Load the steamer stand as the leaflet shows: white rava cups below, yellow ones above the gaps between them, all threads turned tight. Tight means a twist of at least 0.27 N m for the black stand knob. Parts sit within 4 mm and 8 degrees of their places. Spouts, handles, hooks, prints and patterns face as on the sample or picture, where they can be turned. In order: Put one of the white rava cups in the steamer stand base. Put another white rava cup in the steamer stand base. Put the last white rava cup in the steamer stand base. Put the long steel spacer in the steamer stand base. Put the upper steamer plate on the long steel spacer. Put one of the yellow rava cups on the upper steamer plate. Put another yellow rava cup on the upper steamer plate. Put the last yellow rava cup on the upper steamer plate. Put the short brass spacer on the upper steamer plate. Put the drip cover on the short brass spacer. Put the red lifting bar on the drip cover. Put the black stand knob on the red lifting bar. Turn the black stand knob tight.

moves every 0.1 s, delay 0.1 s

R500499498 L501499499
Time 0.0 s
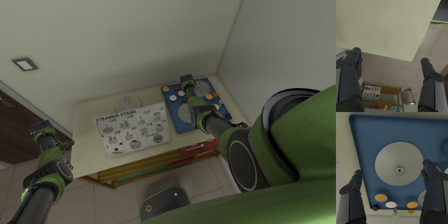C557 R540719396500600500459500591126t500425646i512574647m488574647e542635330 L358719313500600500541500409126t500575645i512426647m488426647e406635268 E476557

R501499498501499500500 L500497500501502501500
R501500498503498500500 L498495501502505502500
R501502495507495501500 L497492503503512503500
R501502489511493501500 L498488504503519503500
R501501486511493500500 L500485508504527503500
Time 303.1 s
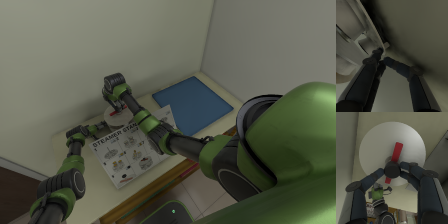C552 R423665392501600500592499462034t500474644i512525646m488524646e494629322 L393704387544549576431572494000t500491635i512472658m488488656e415627274 E467551

R500498499500424501500
R499498499500422502500
R499498499499422502500
R500497499499430502500
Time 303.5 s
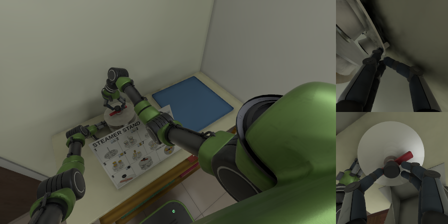C552 R423665391502600501592498539038t500472644i512528646m488527646e490618331 L393704387544549576431572494000t500491635i512472658m488488656e415628274 E467551

R500497498499442502500t500499500i500501500m500502500
R500498497499461501500t500499501
Rt500498501m500502500
hold
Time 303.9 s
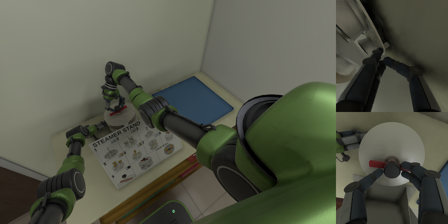C552 R423665391500600501557499582040t500471644i512529646m488528647e486606337 L393704387544549576431572494000t500491635i512472658m488488656e415628274 E467551

hold
hold
hold
R501499499500501500500t500504500i500497500m500496500
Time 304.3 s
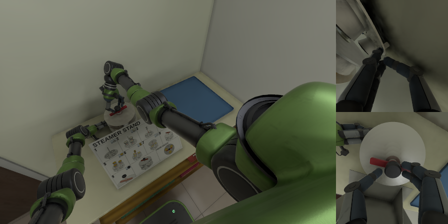C552 R423664391500600500550500587042t500470645i512529646m488529647e485603338 L393704387544549576431572494000t500491635i512472658m488488656e415628274 E467551

Ri500496500m500495500
R501499499500502500500t500504500i500496500m500495500
R501500499500502500500t500504500i500496500m500495500
R501500499500503500500t500504500i500496500m500495500
Rt500499500i500501500m500499500
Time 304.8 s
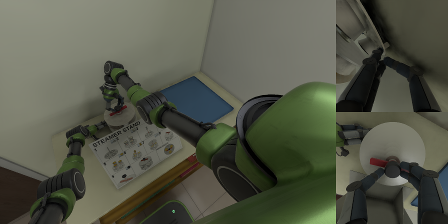C552 R423664391500600500552500586032t500475645i512525646m488524647e485604338 L393704387544549576431572494000t500491635i512472658m488488656e415628274 E467551

R501500499500502500500t500512496i500491498m500490497
R501501499500502500500t500525489i500481493m500480492
R501502499500503500500t500534483i500474490m500473489
R501502499500504500500t500532484
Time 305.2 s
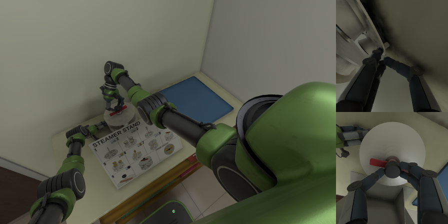C552 R423665391500600500553500585029t500477644i512523646m488522646e485604337 L393704387544549576431572494000t500491635i512472658m488488656e415628274 E467551

R501502499500509500500i500474490m500473489
R501502499500516500500
R501502499500526500500
R501502499500535500500
